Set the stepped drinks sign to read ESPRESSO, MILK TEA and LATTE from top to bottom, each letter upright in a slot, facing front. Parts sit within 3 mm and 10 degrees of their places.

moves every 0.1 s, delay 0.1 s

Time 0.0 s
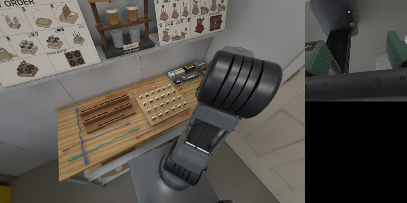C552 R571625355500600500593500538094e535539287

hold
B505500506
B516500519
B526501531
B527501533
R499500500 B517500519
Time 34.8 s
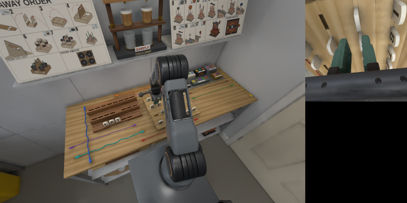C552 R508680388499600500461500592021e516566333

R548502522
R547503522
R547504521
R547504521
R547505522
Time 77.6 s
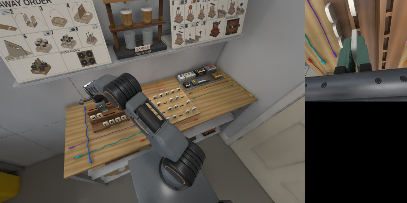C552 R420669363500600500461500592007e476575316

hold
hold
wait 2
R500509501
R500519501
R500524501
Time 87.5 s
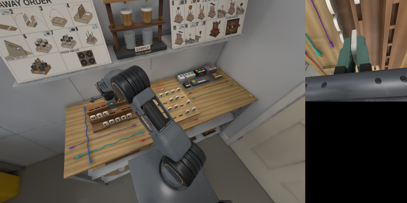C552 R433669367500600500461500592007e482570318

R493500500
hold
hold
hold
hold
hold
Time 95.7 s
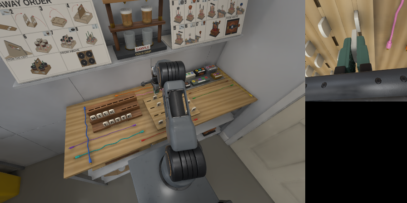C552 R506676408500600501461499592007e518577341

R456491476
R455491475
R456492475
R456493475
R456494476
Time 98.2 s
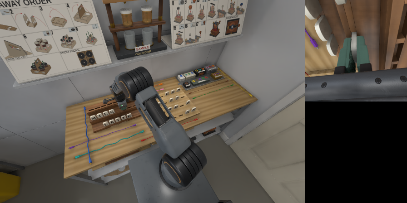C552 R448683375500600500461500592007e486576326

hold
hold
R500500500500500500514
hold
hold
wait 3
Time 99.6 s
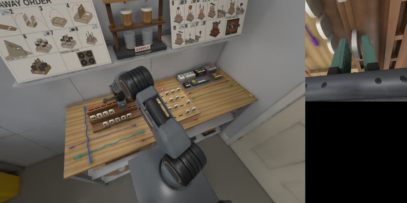C552 R448681375500600500461500592021e486575326

R523485506
R533489509
R542495512
R548500513
R550504513
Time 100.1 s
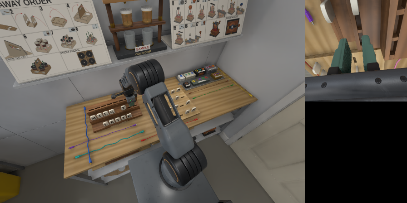C552 R465675380500600500461499592021e495568326

R549506513
R549509513
R549511513
R549512513
R548513513
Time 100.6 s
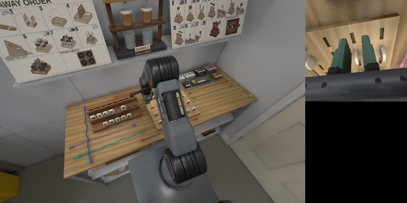C552 R493680387499600500461500592021e508567332

R543513511
R536512509
R526508507
R516505505
R506502502
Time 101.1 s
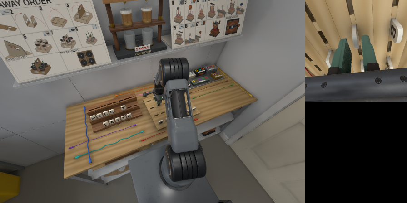C552 R512686392499600500461500592021e519571337

hold
R500500500
hold
R500502500
R500511499
R501520499
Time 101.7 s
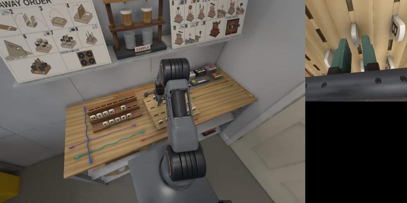C552 R513687393500600500461500592021e520572338

R501522500
R500517500
R500509500
hold
R500500500
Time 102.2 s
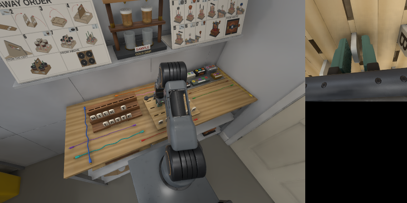C552 R513695392500600500461500592021e519578342

hold
R500500500500500500479
hold
hold
hold
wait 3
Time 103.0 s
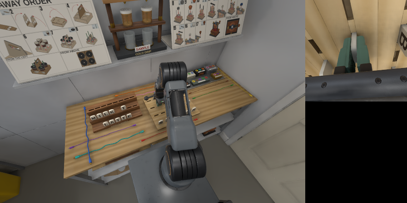C552 R513695392500600500461500592007e519578342

hold
R500496500
R499492500
R499485499
R497478499
R489474498
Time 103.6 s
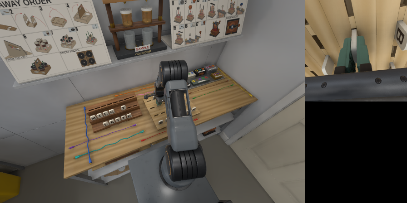C552 R513689392500600501461499592007e519574339

R480475496
R470477493
R462479491
R457482490
R455484490
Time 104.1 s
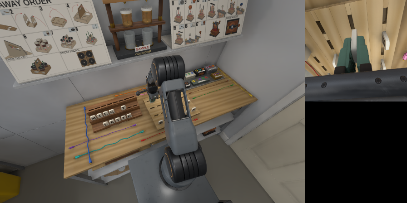C552 R498678389500600501461500592007e513567333

R454486489
R454488489
R453490489
R454491490
R459493490
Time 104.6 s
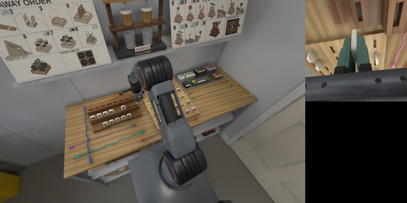C552 R472671383500600500461500592007e502565327

R465495492
R475497495
R485498496
R493499498
hold
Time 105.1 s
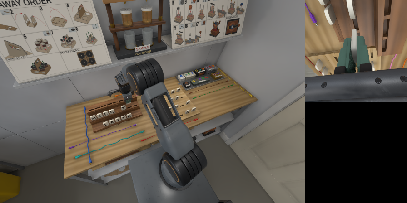C552 R458669379500600500461500592007e494566324

hold
hold
R501509500
R501519500
R500524501
R500523501
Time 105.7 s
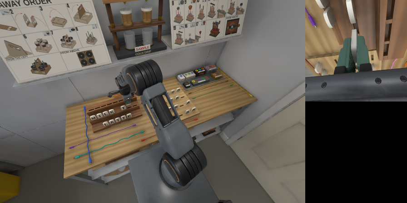C552 R458673379500600500461500592007e493568325

R500518500
R500513500
R500510500
R500510500
R500506500
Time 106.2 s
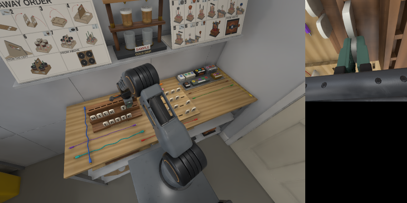C552 R458682380500600500461500592007e491574329

hold
hold
R500500500500500500514
hold
hold
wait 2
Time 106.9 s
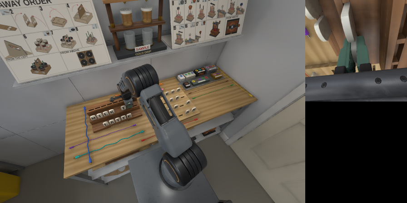C552 R458684380500600500461500592013e491574329

hold
hold
hold
hold
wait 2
R500496500
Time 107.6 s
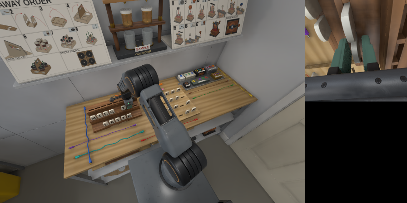C552 R458684380500600500461500592021e491574329

R501491500
R504485500
R509481502
R519481504
R531484505
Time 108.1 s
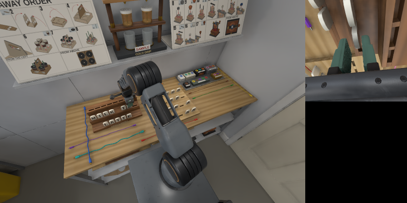C552 R462676380500600501461499592021e495569327

R542490507
R549495508
R553498508
R554500508
R554501508
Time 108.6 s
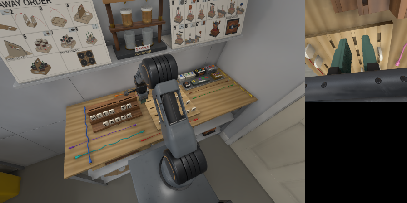C552 R486673384499600500461499592021e506563327

R553502509
R553503509
R553504508
R553505508
R553507508
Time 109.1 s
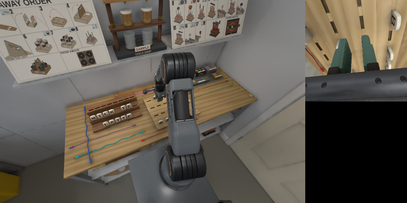C552 R515674388499600500461499592021e520563330

R553508508
R553509508
R552510508
R552510508500500499500
R552511508
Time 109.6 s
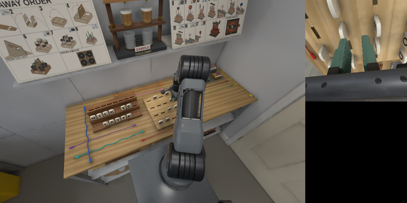C552 R544679393499600500461500592021e535567334

R551512508
R546511507
R539510506
R527507504
R516504503
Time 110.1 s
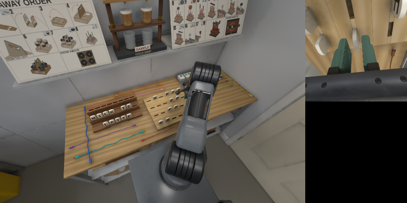C552 R569685396500600500461500592021e549577338

R507501502
R502501500
hold
hold
R499511501
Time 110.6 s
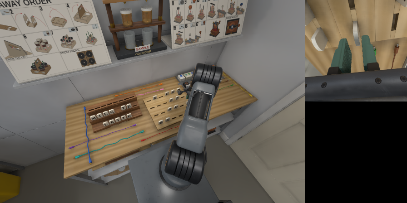C552 R572686397500600500461500592021e551579338

R499522501
R499523501
R499517501
R499509500
R500503500
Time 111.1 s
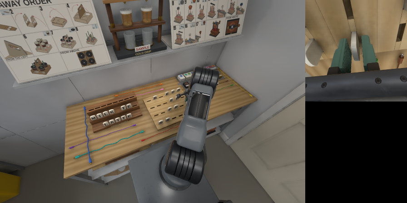C552 R572695397500600500461500592021e552585341

hold
hold
R500500500500500500479
hold
hold
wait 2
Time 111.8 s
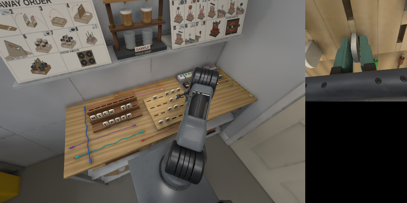C552 R572695397500600500461500592011e552585341

hold
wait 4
R500496500
R500491500
R499484500
R496478499
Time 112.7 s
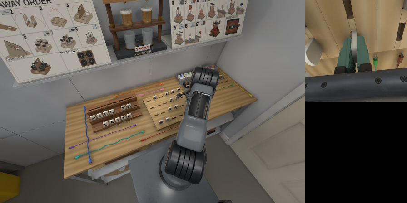C552 R572694397500600500461500592007e552584341

R488475498
R478476497
R467479496
R458483495
R453486494
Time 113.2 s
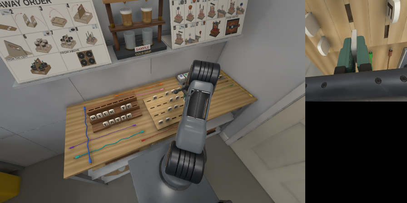C552 R562681396500600500461500592007e545573337

R451487494
R451487493
R451488493
R450490494
R450491494
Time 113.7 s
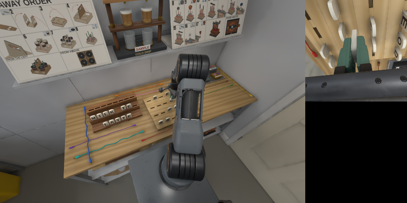C552 R536674393500600500461500592007e531565332

R450492493
R450493493
R450494494
R450495494
R450496493
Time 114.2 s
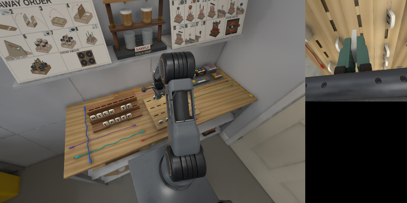C552 R508670389501600500461500592007e518561329

R449497493
R450499493
R451500494
R455500494
R461500495
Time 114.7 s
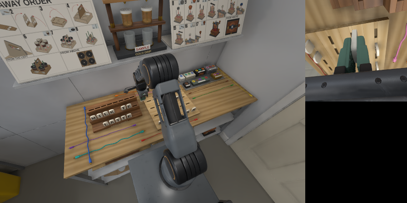C552 R480669385501600500461500592007e505563327

R473500496
R484500498
R493500499
hold
hold
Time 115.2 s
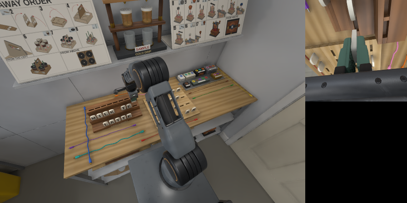C552 R467669383500600500461500592007e498565326

hold
hold
R500509500
R500519500
R500524501
R501522501
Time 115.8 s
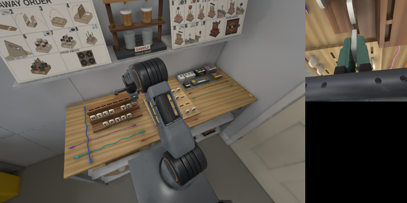C552 R467674383500600500461500592007e497569328

R501518500
R500514500
R500511500
R500510500
R500506500
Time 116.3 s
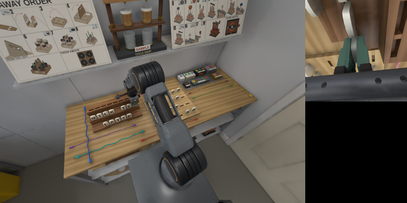C552 R467682384500600500461500592007e496573331

hold
hold
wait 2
R500500500500500500514
hold
hold
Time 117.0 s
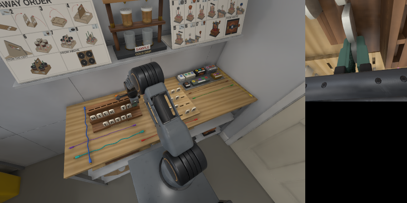C552 R467683384500600500461500592008e496574331

hold
hold
hold
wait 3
R500496500
R501492500
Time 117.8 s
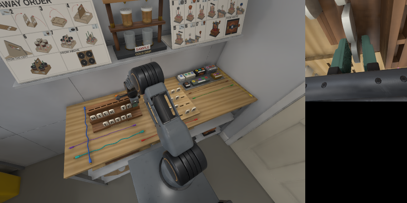C552 R467683384500600500461500592021e496574331

R505487501
R510484503499500501500
R520485506499500502500
R531487509499500503500
R540493511499500503500
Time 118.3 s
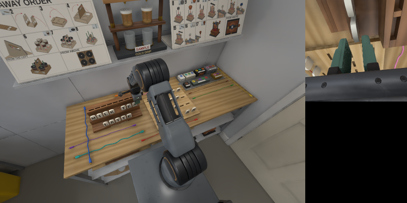C552 R474676385498600499461500592021e500569330

R545498513499500503500
R547502513498500503500
R548503513498500503500
R547505513499500504500
R547506513499500504500
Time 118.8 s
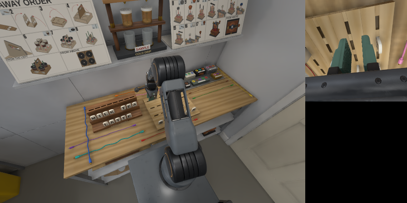C552 R499676392491600496461500592021e514568334

R547508513498500503500
R546509513498500503500
R545511513499500503500
R545512513499500503500
R541511511499500503500
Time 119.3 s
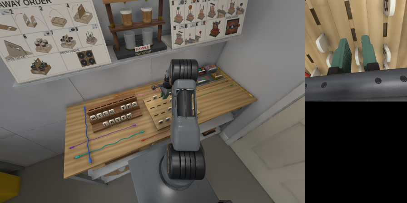C552 R524681400484599494461500592021e528574340

R535510509499500502500
R524507507499500501500
R514504504500500501500
R506502502
hold
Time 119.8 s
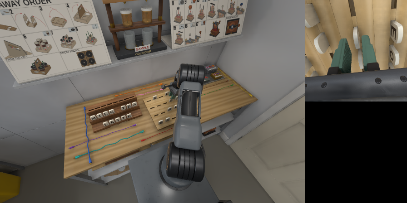C552 R539685403481598492461500592021e538582343

R500500500
hold
R500502500
R500512500
R500523500
R500525500
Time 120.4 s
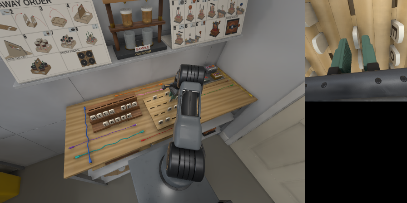C552 R539687403481598492461500592021e538583344

R500519500
R500510499
hold
hold
hold
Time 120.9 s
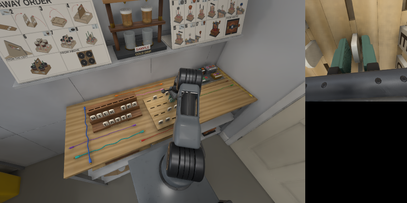C552 R539695403481598492461500592021e539589346

R500500500500500500479
hold
hold
hold
hold
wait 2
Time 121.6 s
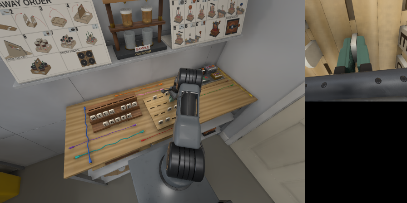C552 R539695403481598492461500592008e539589346

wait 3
R500496500
R500491500
R499483500
R496476499
R487473497
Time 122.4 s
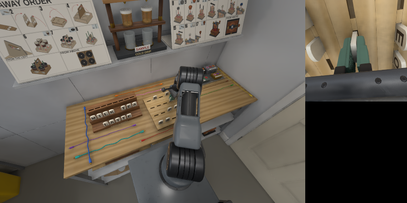C552 R538690403481598492461500592007e539586345

R477475494
R466478491
R457482488
R451485487
R449486486
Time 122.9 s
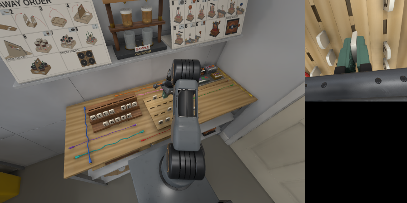C552 R521678398481598493461499592007e530574339

R450486486500500501500
R449487486
R449488486
R449488486
R449488486
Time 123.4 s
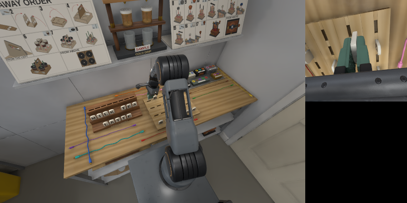C552 R490670390481598493461499592007e514565332

R449491486
R448493486501500501500
R448494486
R448496486
R448498486
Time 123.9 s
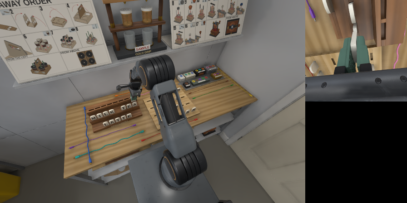C552 R461666382480598494461498592007e501565326

R448498485
R448498485
R448500486
R448501486501500501500
R448501485
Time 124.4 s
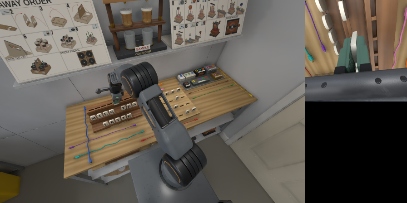C552 R435666375480598494461498592007e490569323

R448501485
R448502486
R448502486
R454502487
R461502489
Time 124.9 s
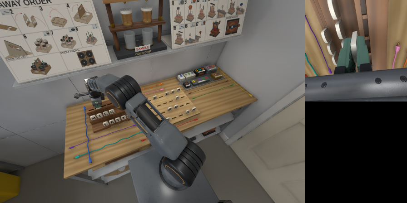C552 R406667367480598494461497592007e475580320

R473501493
R484501496
R493500498
hold
R500500500
